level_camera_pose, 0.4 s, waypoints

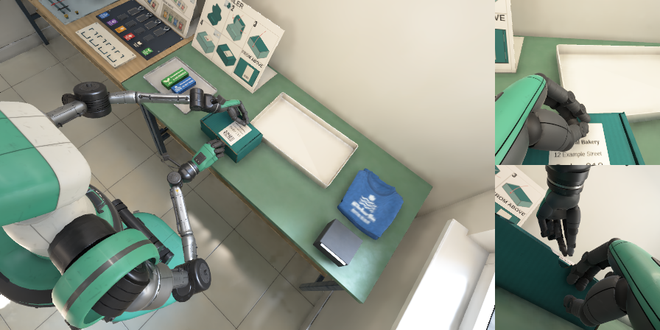R -12 924 520, 58 59 56, 44 -81 40, 13, tips 15 32 124, 23 61 125, 6 59 125, -10 41 66, -21 39 59. L 83 880 618, 58 72 -38, -56 0 -83, 0, tips 16 -43 124, 24 -54 125, 6 -50 125, -10 -41 61, -22 -40 55. Base. Camera 974, 10 89 44, 99 -11 0
R497731380558559556544419540013t500500500i500500500m500500500r500500500l500500500 L521720404558572462444500417000t500500500i500500500m500500500r500500500l500500500 B500500500

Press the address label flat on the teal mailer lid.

R498731380558560555544420540014t500499500m500503501 L516721400557572461444500417000t500496499i500501500m500501500r500500501
